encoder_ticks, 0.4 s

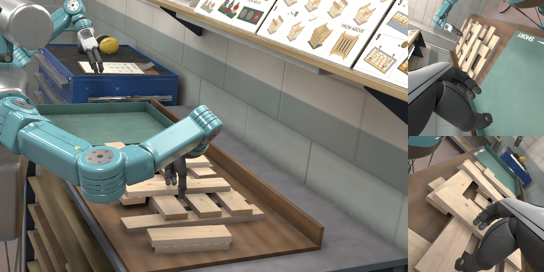R joints 85 69 -59 95 117 -87 -60, 477 -328 88, 0 -1 -100, 6 100 -1, 69, tips 15 5 125, 21 88 125, 4 88 126. L joints 83 72 -28 82 113 -106 -76, 478 444 215, 34 0 -94, 0 100 0, 40, tips 15 -19 124, 21 -74 125, 4 -75 125. Torso joints 203. Base. Camera -123 -1660 696, 42 85 -31, 90 -42 10
3019,2836,1376,3132,3383,1059,1370,69,15,5,125,21,88,125,4,88,126,2991,2865,1729,2978,3332,841,1178,40,15,-19,124,21,-74,125,4,-75,125,203,0,0,2048

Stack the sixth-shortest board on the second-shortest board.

3074,2685,1335,3170,3331,1109,1510,68,15,5,125,21,88,125,4,89,126,2993,2865,1730,2978,3333,840,1178,40,16,-19,124,21,-74,125,4,-75,125,202,0,0,2048
